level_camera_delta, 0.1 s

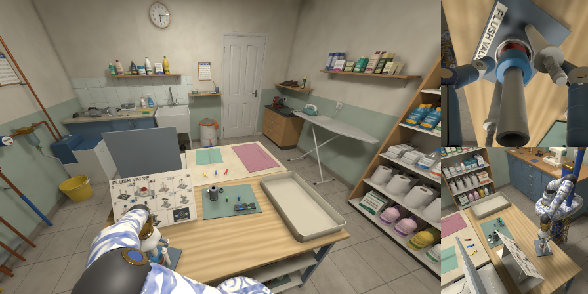R -284 710 316, 0 100 0, 19 0 98, 55, tips 0 -35 146, 31 18 147, -30 18 146. Base. Camera 1624, 0 51 86, 100 0 0

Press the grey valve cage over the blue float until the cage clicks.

R501467500500500500501t500500500i500500500m500500500 B500500500
